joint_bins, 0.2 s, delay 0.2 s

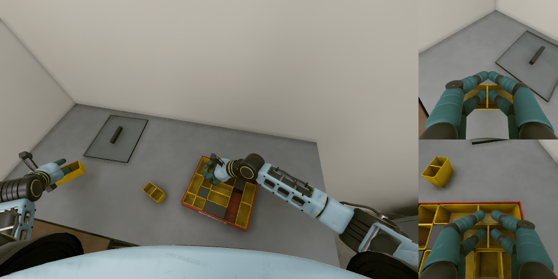R joints 21 31 -60 99 51 -43 65, 401 25 61, 21 65 -73, 95 -31 -1, 9, tips 19 -13 131, 19 12 131, -19 12 131, -19 -12 131. L joints -35 23 38 114 24 -49 108, 354 579 137, 59 41 -70, 58 -82 0, 0, tips 19 6 130, 19 -7 130, -19 -9 131, -19 6 131. Torso joints 878. Base. Head 3 56. Camera 123 5 707, 56 3 -83, 5 -100 0

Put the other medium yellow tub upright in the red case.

131 145 137 142 144 124 125 35 128 128 128 128 128 128 128 128 128 128 128 128 110 133 123 141 146 138 109 0 128 128 128 128 128 128 128 128 128 128 128 128 128 128 128 128 128 128
